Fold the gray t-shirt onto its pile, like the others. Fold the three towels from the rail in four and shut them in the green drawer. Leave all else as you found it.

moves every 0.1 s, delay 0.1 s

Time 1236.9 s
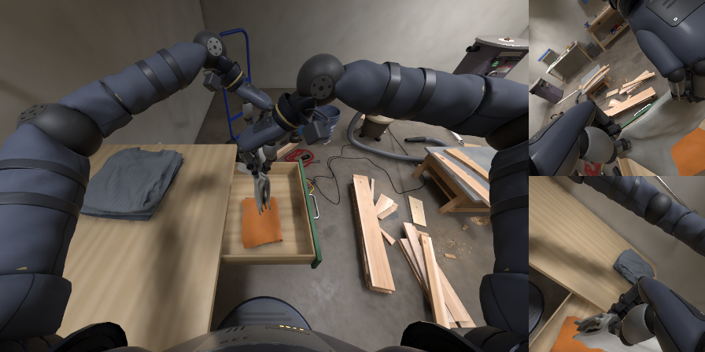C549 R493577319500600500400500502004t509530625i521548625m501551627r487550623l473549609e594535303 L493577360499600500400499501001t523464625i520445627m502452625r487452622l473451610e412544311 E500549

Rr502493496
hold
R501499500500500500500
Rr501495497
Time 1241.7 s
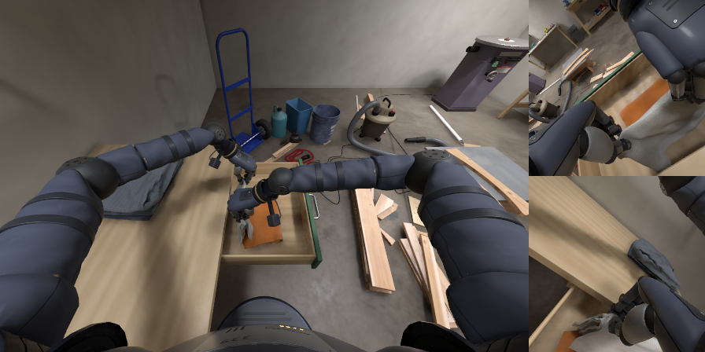C549 R478635319487599500401487503004t509531625i521548625m501552628r488549622l473549609e582568309 L479635359486599500401487503001t524465625i520446627m502452625r487453622l473451610e407570307 E500549

R515512499500500503500 L516512500501500503500e515499506
R515513499500500503500 L515513500501500503500
R515513500500500503500 L514512500500500503500
R515513499500500503500 L514512499500500503500
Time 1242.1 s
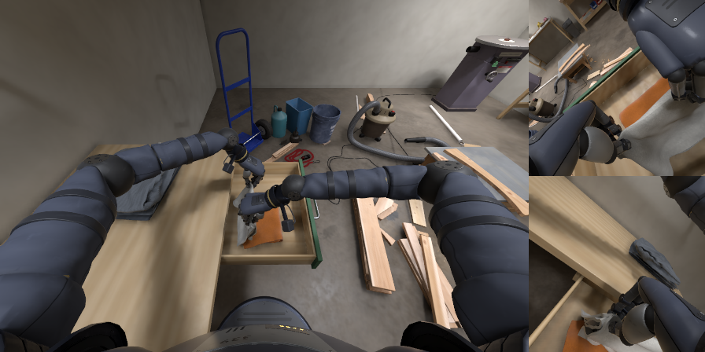C549 R485640319482598500402482503004t509531625i521548625m501552628r488549622l473549609e590572305 L486640359482598501402482503001t524465625i520446627m502452625r487453622l473451610e414571310 E500549

R514512499500501503500e512506491 L514512499500500503500
R513512499500501503500e511506491 L514513500501500503500
R513513500500500503500e510508491 L513513500501500503500
R513513500500500502500e511511489 L512512500500500502500
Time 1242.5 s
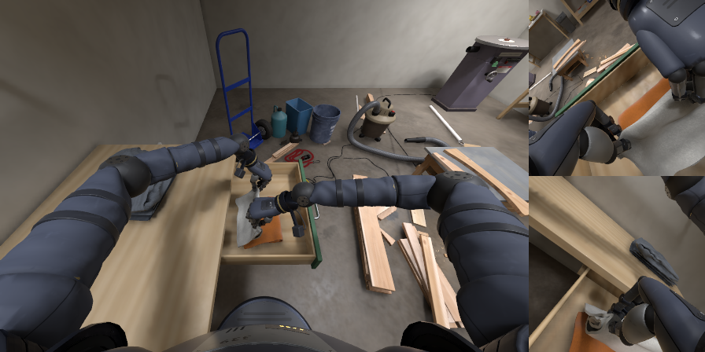C549 R490646318478598501403478503004t509531625i521548625m501552628r488549622l473549609e595575301 L492646359478598501403478503001t524465625i520446627m502452625r487453622l473451610e421573312 E500549

R512512500500500502500e510512489 L512512500500500502500
R512512500500500503500e510512488 L511512500500500503500
R511513499500500503500 L511512499500500503500
R511512499 L511512499501500502500
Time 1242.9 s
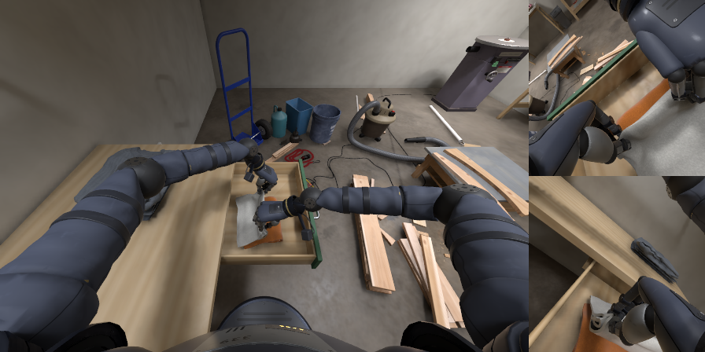C549 R496651318474597500403474503004t509531625i521548625m501552628r488550622l473549609e600580296 L497651359474597500403474503001t524465626i520446627m502453625r487453622l473451610e429575313 E500549

R510512499500500502500 L511512500501500502500
R510512500500501503500 L509511500500500502500
R510512499500501503500 L509511500500500502500
R509511499500500502500 L509511500500500503500
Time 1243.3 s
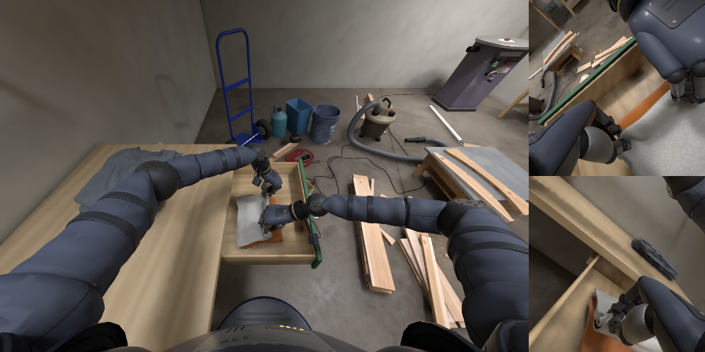C549 R500657318471596501404471503004t509531625i521548625m501552628r488550622l473549609e603586290 L501656359471596501404471503001t524465626i520446627m502453625r487453622l473451610e435578313 E500549

R508511499500500502500 L509511500
R508511500500500502500 L508510500501500502500
R508510499500500502500 L507510499501500502500
R507510499 L507510499
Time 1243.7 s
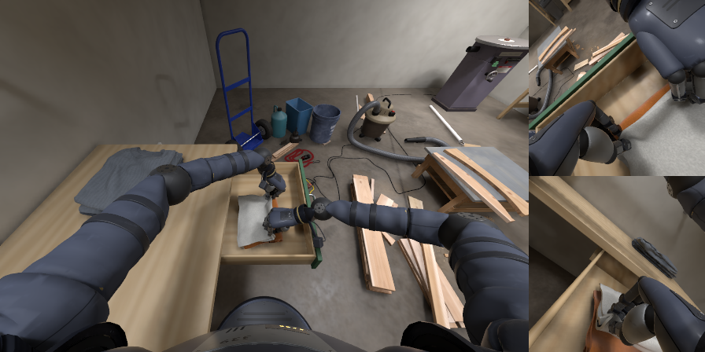C549 R503661318468595501405468503004t509531625i521548625m501552628r488550622l473549609e604591285 L504661359468595501405468502001t523465626i520446627m502453625r487453622l473451610e442580312 E500549

R507510499500501502500 L507510500500501502500
R506509500 L506508501
R504505500500500501500 L504505500500500501500
R501501500
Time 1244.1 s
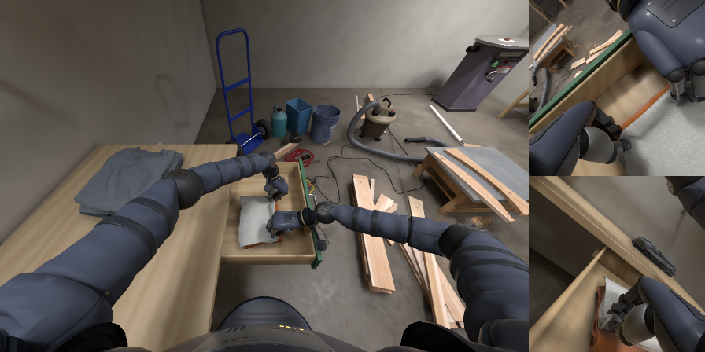C549 R506665318466594501406466503004t509531625i521548625m501552628r488550622l473549609e605595281 L507665359466594501406466503001t524465626i520446627m502453625r487453622l473451610e448583311 E500549

hold
hold
hold
hold
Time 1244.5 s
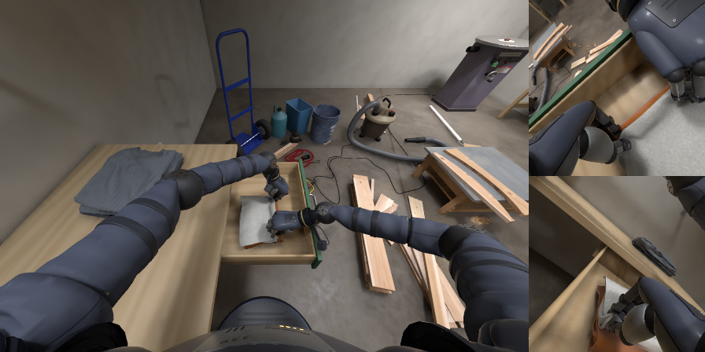C549 R506665318466594501406466503004t509531625i521548625m501552628r488550622l473549609e605596281 L507665359466594501406466503001t523465626i520446627m502453625r487453622l473451610e449583310 E500549

R500500499
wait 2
R503501500t509537485i497482491m503487493 L503501500i498523490
R506502500t508527491i499492496m503493495r499503500l499505500 L506501500t495474489i499514494m502501498r500494500l499495500
R507501499t506507498i500509500m503507497r499515502l497518501 L507501500t492495496i500497498m501487500r500488501l498484501
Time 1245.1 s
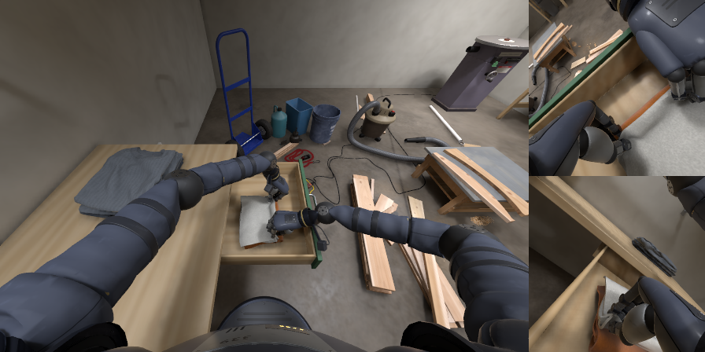C549 R507665318466594501406466503004t509531625i522548625m501552628r488550622l473549609e606596280 L508665359466594501406466503001t524465626i521446627m502453625r487453622l473451610e450583310 E500549

R506499499t505492500i500521500m502517499r499518500l499523500 L507499500t491511499i499486500m501478501r500478500l499478500
R506497500t505488500i499519500m502517497r501517498 L506497500t491514499i501484498m501483500r500485500l500484500
R505496500t504487500i498518499m502514498r501510498 L505496500t493516500i501485498m501484500r501492499
R504495500t501494500i499507500m501506499l501504499 L504495500t497508500i500492499m501494500r501494499l501495499
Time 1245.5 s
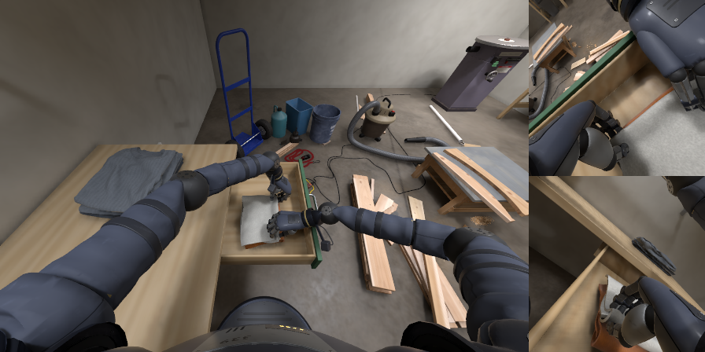C549 R509665318466594501406466503024t514527624i522566625m503567626r487567622l471570610e607595279 L510665359466594501406466503023t517472624i521435626m503434625r487434622l471431610e453583310 E500549

R502495500t500499500i499502500m500501500r500502500 L503495500t500502500i500498500
R502494500500500499500i500498500e502492504 L502495500500500499500t501498500i500502501m500501500r500496500
R502494500t500501500 L502495499
R501494501500500499500t500501500m500499500 L501494500500500499500
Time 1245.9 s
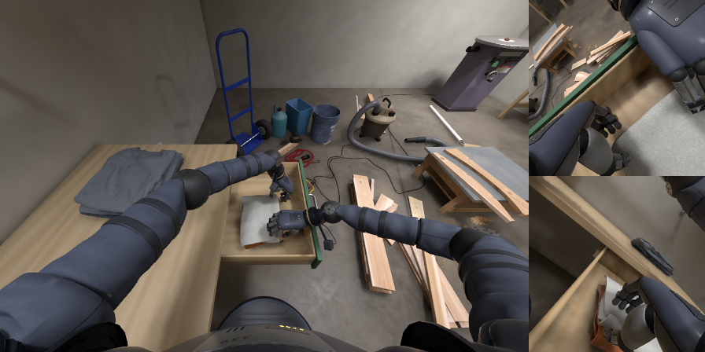C549 R511663317466594501406466503036t515521624i521572625m504572625r488572622l472574609e609593279 L512663359466594501406466503036t514479624i521428625m504428625r488429621l472427609e453582310 E500549

R501494499 L501493500500500499500
R501493500500500499500 L501492500
R501493500 L500493500500499499500
R500492500500500499500 L500493500500500498500
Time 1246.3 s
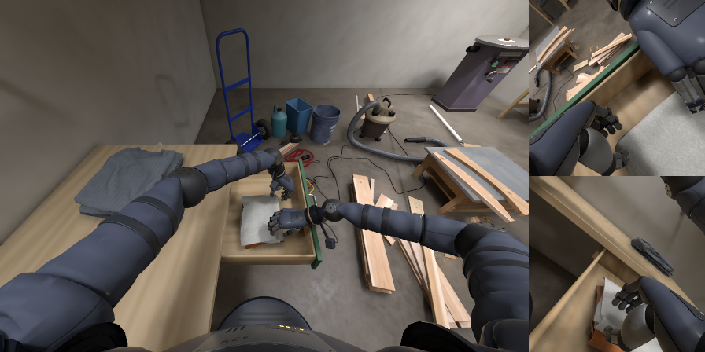C549 R511661318468595501405468503034t515522624i521571625m504571625r488572622l472574609e610591280 L512660359467595501406467503034t515478624i521429626m504429625r488428622l472426609e452581311 E500549

R500492500 L500493500
R500495500500500499500 L500495500
hold
hold
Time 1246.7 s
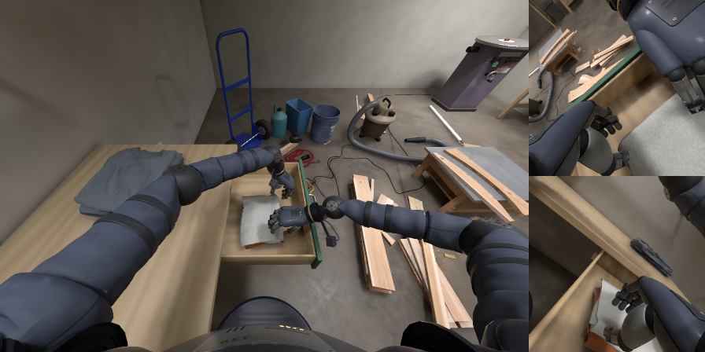C549 R512658318469595501405469503034t515522624i521571625m504571625r488572622l472574609e611588281 L513658359469595501405469503034t515478624i521429626m504429625r488428622l472426609e450580312 E500549

hold
R497492500500500498500 L498492499500500498500
R495485500500500496500 L496485499500500496500
R493480501500500495500 L493480500500499495500
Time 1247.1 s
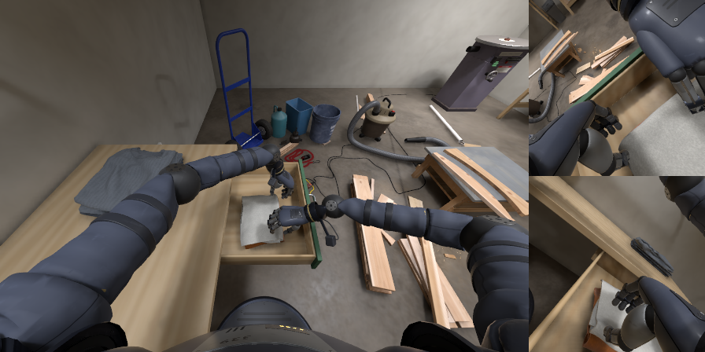C549 R511655318471596501404471503034t515522624i521571625m504571625r488572622l472574609e610587281 L512655359471596501404471503034t515478624i521429626m504429625r488428622l472426609e448580312 E500549

R491478501500500494500e496476519 L491478500499499494500
R490476501500499493500e493474521 L490476500499500493500
R488475501499499493500e491475520 L488476500500500493500
R487475500500500493500 L487475501500500493500
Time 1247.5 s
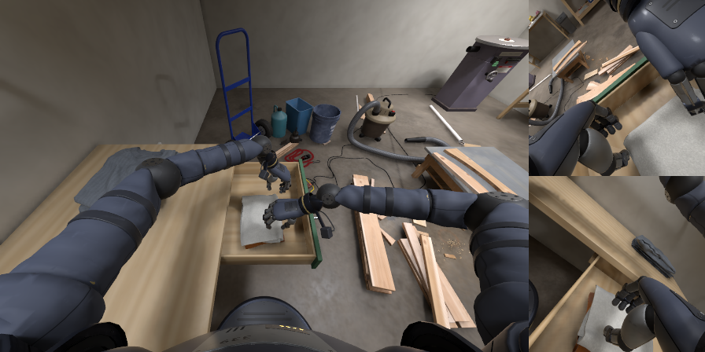C549 R507646318480598501402480502034t515522624i521571625m504571625r488572622l472574609e609577289 L509646359480598501402480502034t515478624i521429626m504429625r488428622l472426609e437576313 E500549

R486476500500500493500 L485476500499500493500
R484476500500500493500 L484477500499500493500
R482477500500500493500 L483478500499500493500e474492497
R482480500499500494500 L482481500500500494500e475493496
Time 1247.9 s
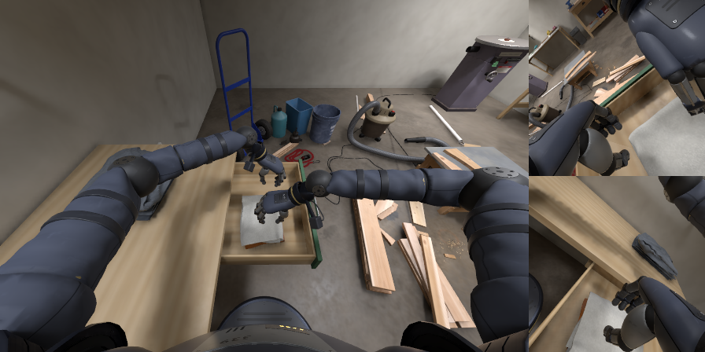C549 R501635318490600501400490502034t515522624i521571625m504571625r488572622l472574609e604568297 L503635359491600500400491502034t515478624i521429626m504429625r488428622l472426609e425574312 E500549

R483482500499500494500 L483482501500500494500
R484484500500500495500 L484485500499500495500
R486487500500500496500 L486488500499500496500
R492493500 L492493500
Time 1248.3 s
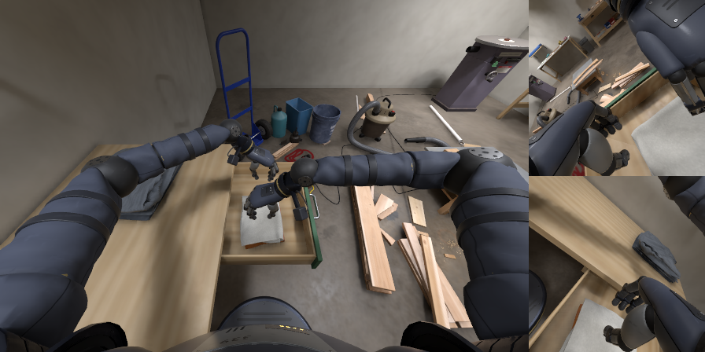C549 R495628318499600500400499502034t515522624i521571625m504571625r488572622l472574609e596562304 L496628359499600500400499502034t515478624i521429626m504429625r488428622l472426609e415572310 E500549

hold
hold
hold
R506491501501503500500t500495500i500505500m500505500r500505500l500505500 L496491499501497500500t500505500i500495500m500496500r500496500l500495500
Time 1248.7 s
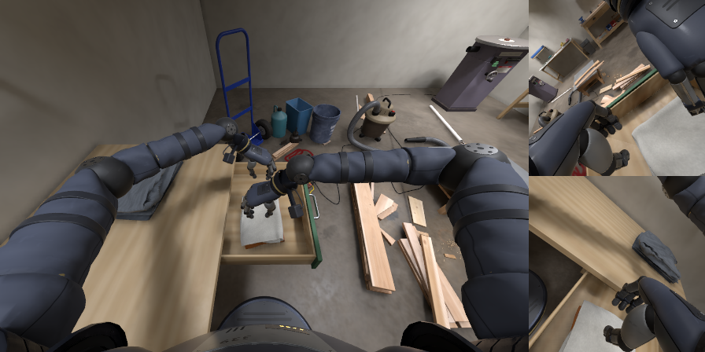C549 R493627318500600500400500503034t515522624i521571625m504571625r488572622l472574609e593561305 L494627359500600500400500502034t515478624i521429626m504429625r488428622l472426609e413572310 E500549

R512481503503506500500t500487500i500513500m500513500r500512500l501510500e514486493 L491481498503493499500t500513500i500487500m500487500r500488500l500487500
R515476504504508500500r500512500e517481491 L489476497503491499500r500488500
R516476504503509500500l501505500 L489476496503490500500r500491500
R516477505503509501500l500502500 L489476497503490500500
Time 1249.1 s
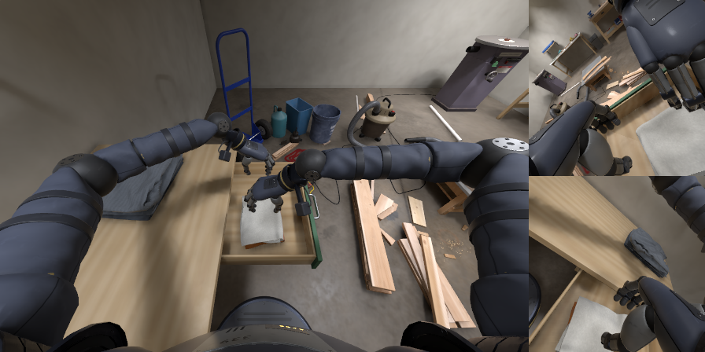C549 R498619320500600504401500512057t515511624i521583625m504583625r487583622l473583609e598556303 L491619358501600503400501492057t515489624i521417626m504417625r488417622l472414609e407569308 E500549

R515478505503509501500l500502500 L488479498503490499500
R513481505503510500500l499502500 L488481499503489499500
R511484506503510500500l499502500 L487484499503488499500
R509487506503511502500 L486487499503488499500e482488490
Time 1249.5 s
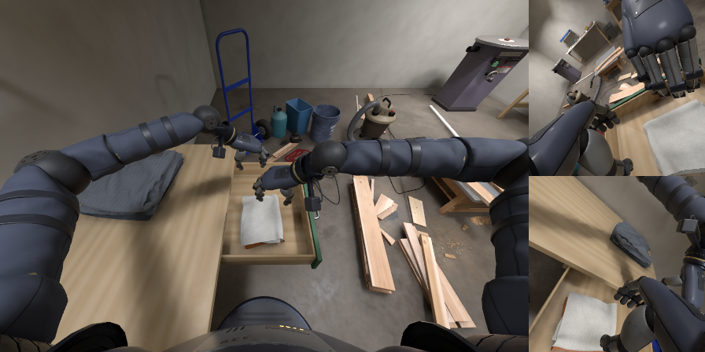C549 R505610322500600509404497526060t515509624i521584625m504584625r487585622l473585609e605551298 L486610358501600508403503476060t515491624i521416626m504416625r488415622l472413609e398563304 E500549

R509489507503512502500l500501500 L485490499503488498500
R510490507503513502500 L486490500503488497500
R509490508503513503500 L485490500502487497500
R509491508502514503500 L484490500502486497500
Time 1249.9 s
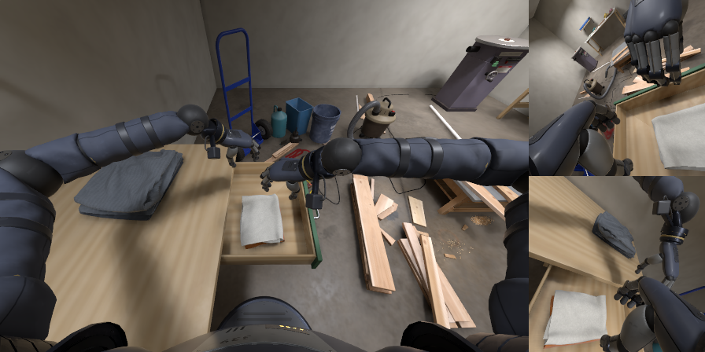C549 R509605326498599513410493544060t515509624i521584625m504584625r487585622l472587609e609550294 L479605358502599513409508458060t515491624i521416626m504416625r488415622l472413609e391559300 E500549

R509491508502514503500 L484491500503486497500
R509492509503514503500e505499495 L484492500503486498500
R509492509504515502500 L483492500503485498500
R508493509503515503500 L483493500503485497500
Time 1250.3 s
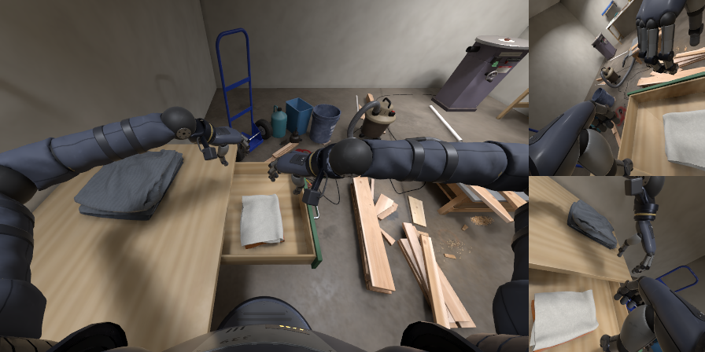C549 R513601330497598518422487561060t515509624i521584625m504584625r487585622l473587609e612550291 L472601358503598518421513440060t515491624i521416626m504416625r488415622l472413609e384558294 E500549

R508493509503515503500 L482493500503485497500
R507494509503515503500 L482493500503484497500
R507493510504516503500 L483494500503484497500
R507494510504516503500 L483494500504484497500
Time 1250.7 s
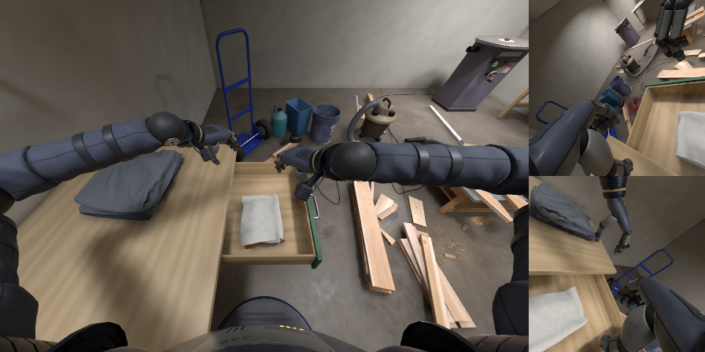C549 R516598334497597523439480577060t515509624i521584625m504584625r487585622l473587609e613552291 L464598358503597523438520424060t515491624i521416626m504416625r488415622l472413609e379558289 E500549

R506494509503516503500 L483494500504484497500e493500491
R504494509503516503500 L483495500503484497500e495499493
R503494509503516503500 L483495500503484497500
R504495509503517503500 L483494500503483497500
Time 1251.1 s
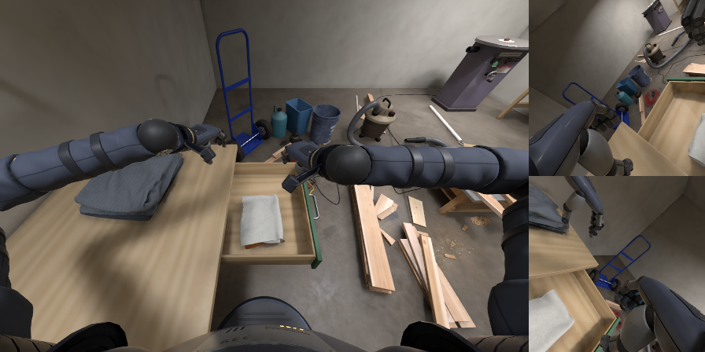C549 R519596338498596528461473588060t515509624i521584625m504584625r487585622l473587609e611554293 L457596359501596529459527413060t515491624i521416626m504416625r488415622l472413609e375559285 E500549

R503494509504517503500e486498512 L484494500503483497500
R502494509504517503500e484498513 L484494500503484497500e499502498
R501493508503516503500 L484494500503485496500e497500496
R501493507502512507500 L484493500502488492500
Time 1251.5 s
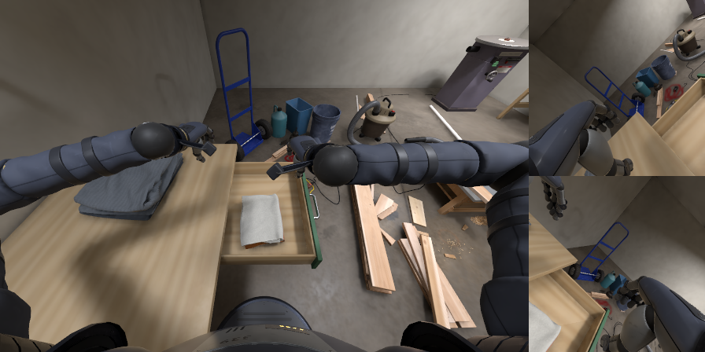C549 R520592342501594533486467593060t515509624i521584625m504584625r487585622l473587609e605553298 L450592359499594533484533407060t515491624i521416626m504416625r488415622l472413609e374559283 E500549

R501493508502507512500 L484493500501492488500
R502494507501505515500 L484493499501494486500
R501493506500505516500 L484493499501495485500
R500493507501504516500 L484493499501496484500
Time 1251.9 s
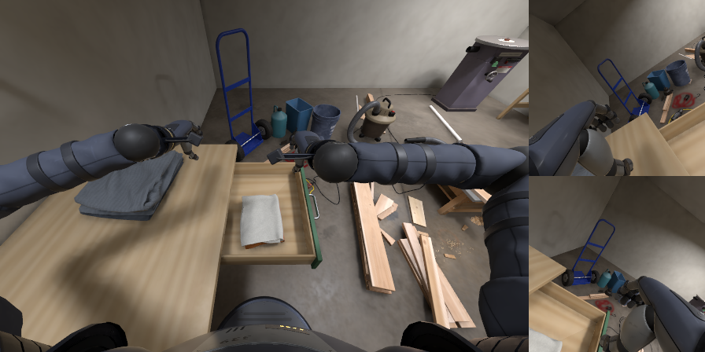C549 R520590346488593536503465593060t515509624i521584625m504584625r487585622l473587609e605556297 L443590359512593535502535407060t515491624i521416626m504416625r488415622l472413609e370560277 E500549

R498494507501504515500 L484495499501497484500
R498495506501504515500 L485494499501496485500
R497495506501504515500 L486494499500496485500
R497495506501504515500 L487495499500496485500
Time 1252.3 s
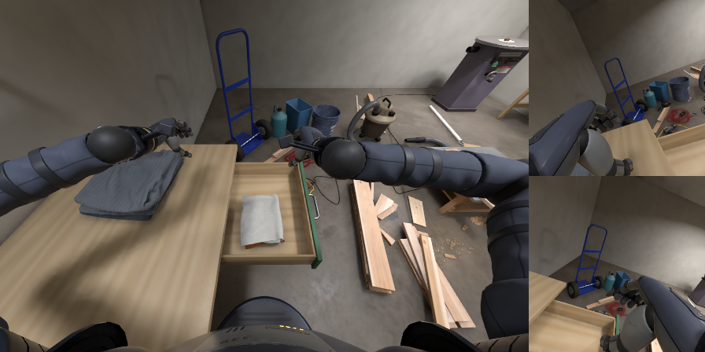C549 R519587349469587538517466592060t515509624i521584625m504584625r487585622l473587609e609560294 L437587359531587538516534407060t515491624i521416626m504416625r488415622l472413609e365560266 E500549

R497495505501503514500e505506495 L486496499501496486500
R496495505501503514500e504504496 L486495498501496486500
R495496505501504514500e501508498 L488495497501497486500
R495496505501504513500 L489496498501497487500
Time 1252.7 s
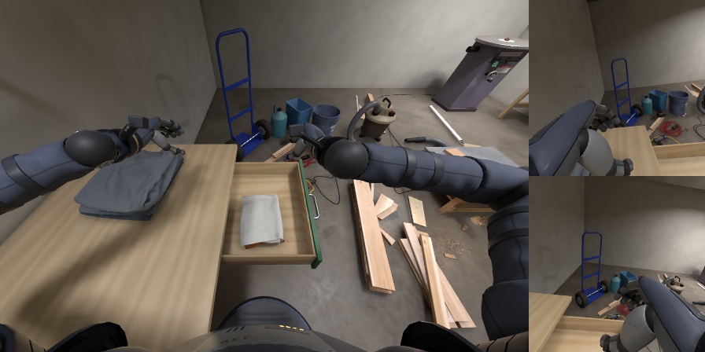C549 R516584351453578541529470591060t515509624i521584625m504584625r487585622l473587609e610563292 L432584358547578541528530409060t515491624i521416626m504416625r488415622l472413609e362559258 E500549

R495496504500503513500 L489497499500497487500
R494496504500503513500 L489496499500497488500
R494496504501503512500 L490496498501497488500
R494497503501503511500 L491497498501497488500
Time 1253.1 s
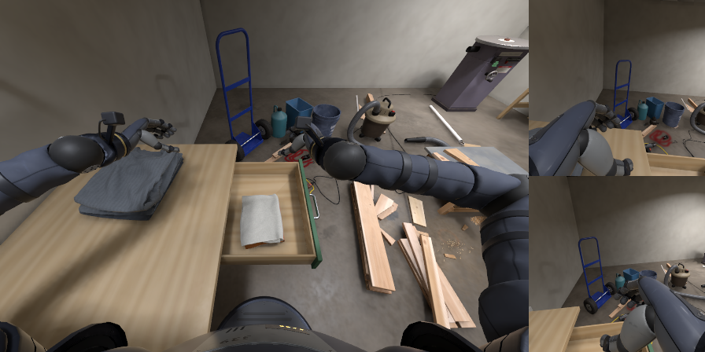C549 R513582353441568544539476589060t515509624i521584625m504584625r487585622l473587609e610567292 L428582358559568543537525411060t515491624i521416626m504416625r488415622l472413609e360557251 E500549

R494497503501503511500 L491498498500497489500
R494497503501503510500 L492497498500497490500
R494498503500503510500 L492497498501497491500
R494498503500503509500 L493498498501497491500
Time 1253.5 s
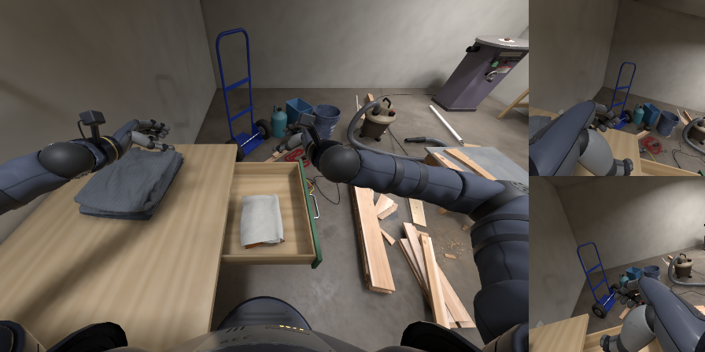C549 R510580355433557548547482587060t515509624i521584625m504584625r487585622l473587609e608572292 L424581357567557547545518413060t515491624i521416626m504416625r488415622l472413609e359556247 E500549

R494498502501502508500e496505502 L494498499500498492500
R497499501501501505500 L496499499500499495500
hold
hold
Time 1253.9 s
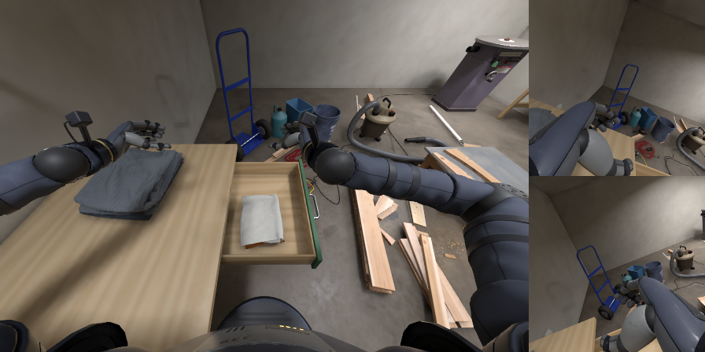C549 R508580356429550550550486585060t515509624i521584625m504584625r487585622l473587609e606574293 L422580357571550549549514414060t515491624i521416626m504416625r488415622l472413609e358555244 E500549

hold
hold
B500500504
B500500510
B500500517
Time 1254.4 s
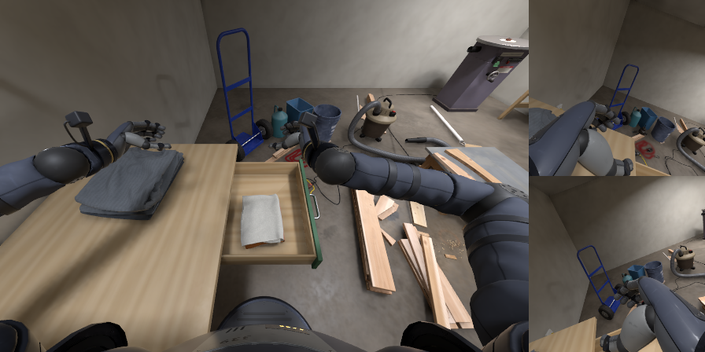C549 R508580356429550550550486585060t515509624i521584625m504584625r487585622l473587609e607574292 L422580357571550549549514414060t515491624i521416626m504416625r488415622l472413609e358555244 E500549

B500500524
R498499500 B500500531
B500500538
L499500499 B500500544
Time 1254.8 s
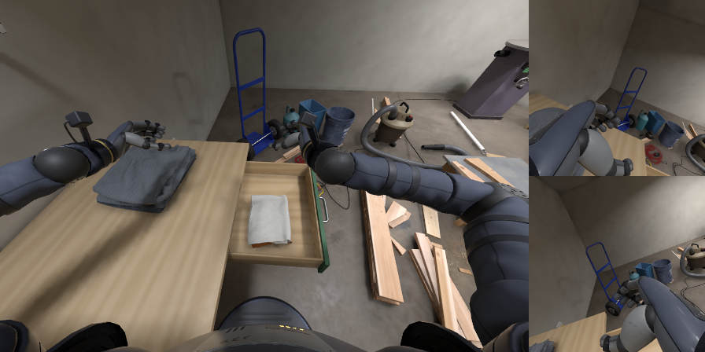C549 R508579356429550550550486585060t515509624i521584625m504584625r487585622l473587609e607574291 L422580357571550549549514414060t515491624i521416626m504416625r488415622l472413609e359555246 E500549

B500500549
B500500554
B500500560
R499500500 L499500500 B500500565
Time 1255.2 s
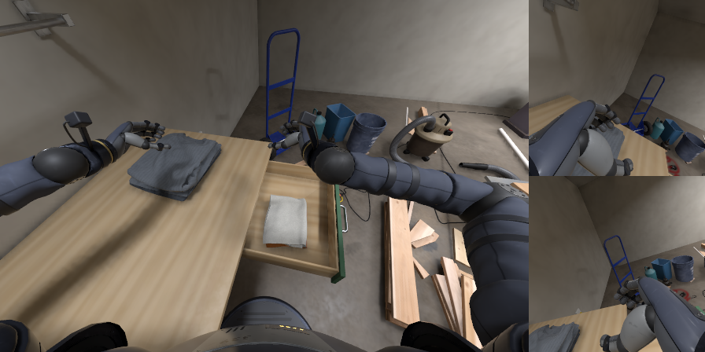C549 R508579356429550550550486585060t515509624i521584625m504584625r487585622l473587609e608574290 L422580356571550549549514414060t515491624i521416626m504416625r488415622l472413609e359555247 E500549

B500500569
B500500573
L500499499 B500500576
R500500499 L500499499 B500500579
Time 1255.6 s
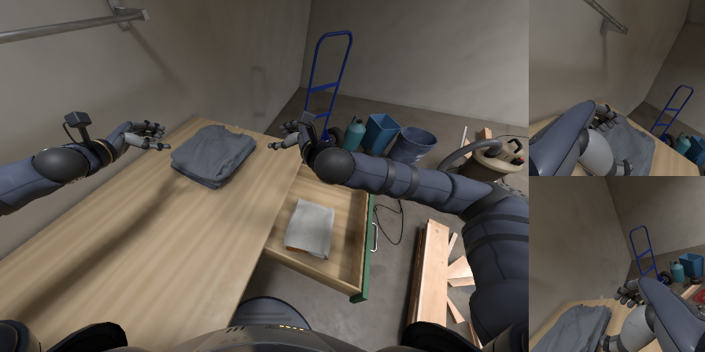C549 R508579356429550550550486585060t515509624i521584625m504584625r487585622l473587609e608574290 L422580356571550549549514414060t515491624i521416626m504416625r488415622l472413609e359555247 E500549

B500500581
B500500583
B500500584
B500500584
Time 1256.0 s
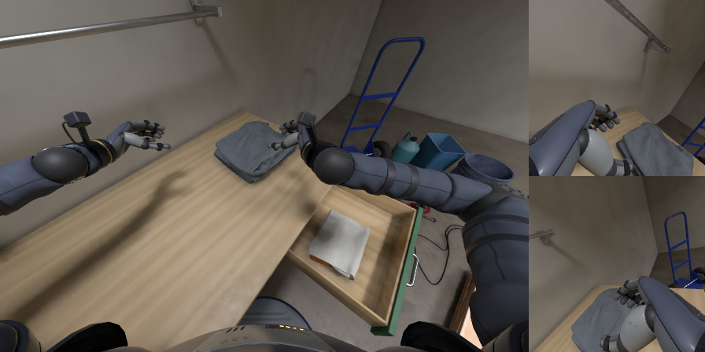C549 R508579356429550550550486585060t515509624i521584625m504584625r487585622l473587609e608574289 L422580356571550549549514414060t515491624i521416626m504416625r488415622l472413609e359555248 E500549

B500500584
B500500583
B500500582
B500500580
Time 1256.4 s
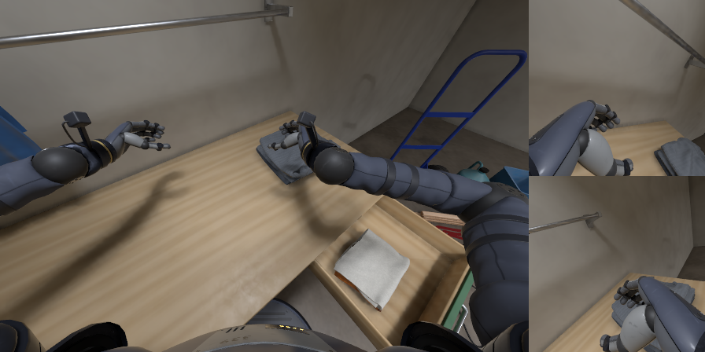C549 R508579356429550550550486585060t515509624i521584625m504584625r487585622l473587609e608574290 L422580356571550549549514414060t515491624i521416626m504416625r488415622l472413609e359555247 E500549

B500500578
B500500575
B500500571
B500500566
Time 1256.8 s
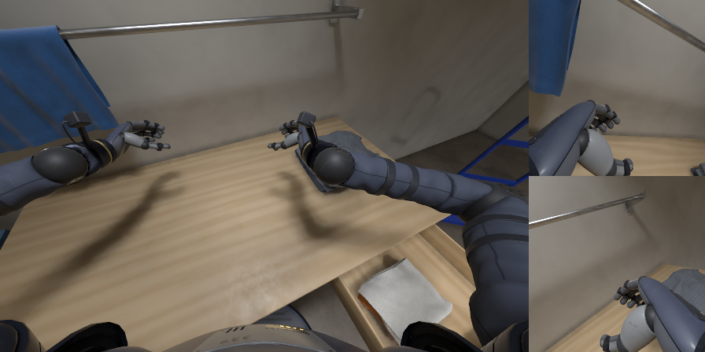C549 R508579356429550550550486585060t515509624i521584625m504584625r487585622l473587609e608574290 L422580356571550549549514414060t515491624i521416626m504416625r488415622l472413609e359555247 E500549

B500500561
B500500557
L501500500 B500500552
R501500500 B500500546
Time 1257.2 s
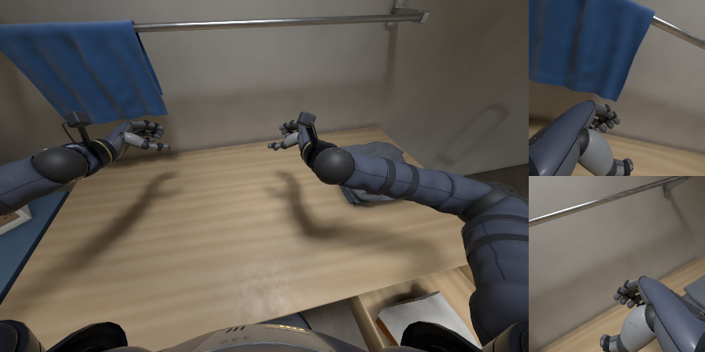C549 R508579356429550550550486585060t515509624i521584625m504584625r487585622l473587609e607574291 L422580356571550549549514414060t515491624i521416626m504416625r488415622l472413609e359555246 E500549

B500500539
B500500533
B500500526
R501500500 L501500501 B500500519
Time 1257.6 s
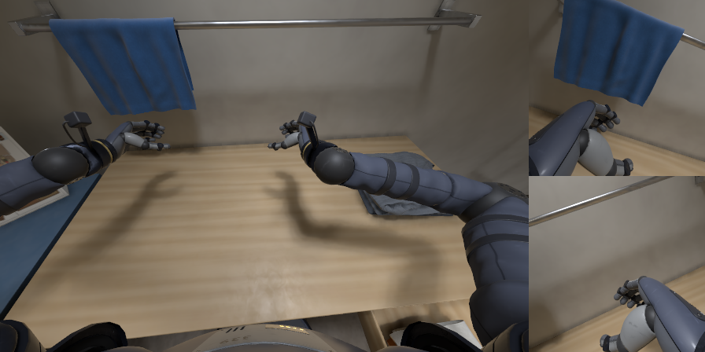C549 R508579356429550550550485585060t515509624i521584625m504584625r487585622l473587609e607574292 L422580356571550549549514414060t515491624i521416626m504416625r488415622l472413609e359555245 E500549

B500500512
R502500500 L502499501 B500500506
L502499500
hold
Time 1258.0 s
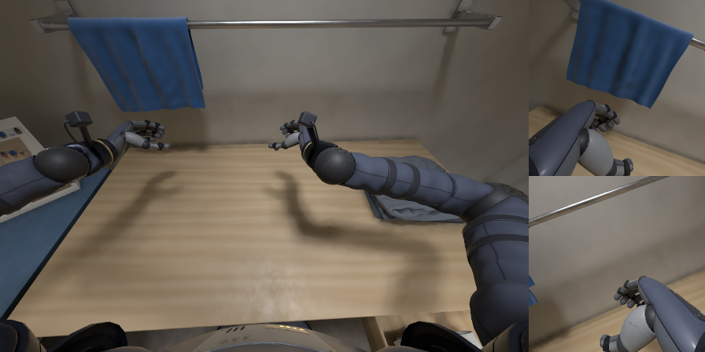C549 R508579356430550550550485585060t515509624i521584625m504584625r487585622l473587609e606574293 L422580357571550549549514414060t515491624i521416626m504416625r488415622l472413609e359555244 E500549

hold
hold
R491499504501500500500 L491499503501500500500
R482498508 L483498507
R476499510502500500500 L477498510502500500500
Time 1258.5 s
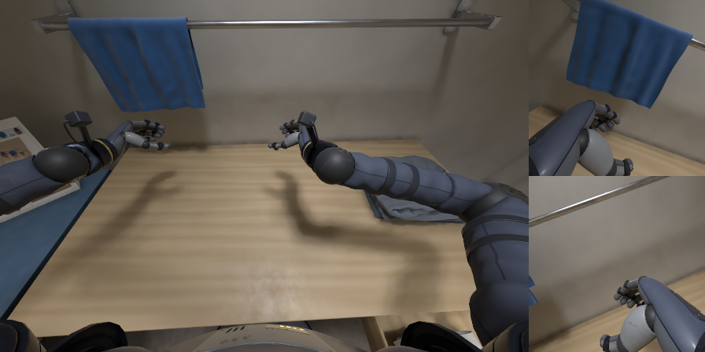C549 R507579357429550550550485585060t515509624i521584625m504584625r487585622l473587609e605575294 L421579357571550549549515414060t515491624i521416626m504416625r488415622l472413609e358555244 E500549

R474498511502500500500 L474498511503499500500
R472498512502499500500e473500517 L471498511503499500500
R470497513503499500500e472499517 L470497511
R471497513503500500500e472501515 L472497511502500500500
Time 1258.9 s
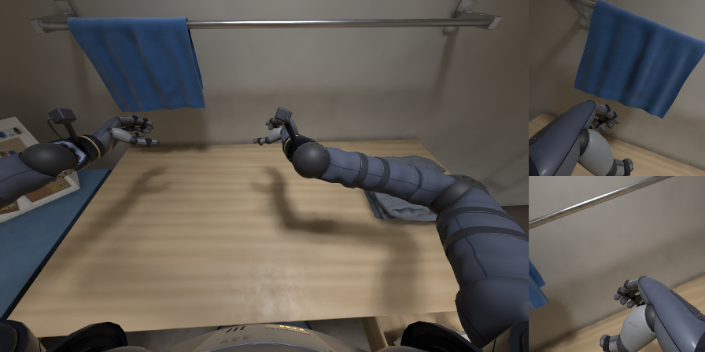C549 R496579362429549551550483585060t515509624i521584625m504584625r487585622l473587609e595576301 L410579362571548551549518415060t515491624i521416626m504416625r488415622l472413609e358555242 E500549

R473498512502500500500e474502512 L474498511503500500500
R475498511502500500500e477502510 L475498510503499500500
R477498510503500500500e477501509 L476498509502499500500
R478497509e478500508 L477498509502500500500
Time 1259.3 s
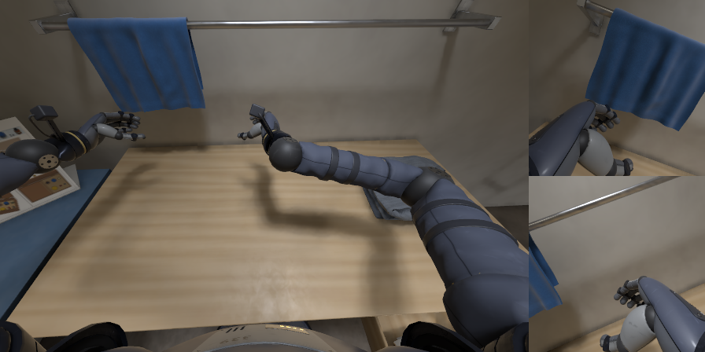C549 R484578367429547552549480585060t515509624i521584625m504584625r487585622l473587609e583577307 L399578367571546553550520416060t515491624i521416626m504416625r488415622l472413609e358555243 E500549

R476497510502500500500e476499508 L476498510502500500500
R471498512503500500500e472499508 L472498511502499500500
R468498514503499500500e469499508 L468497512503499500500e503512508
R467497514503499501500e467497507 L468498513503500500500
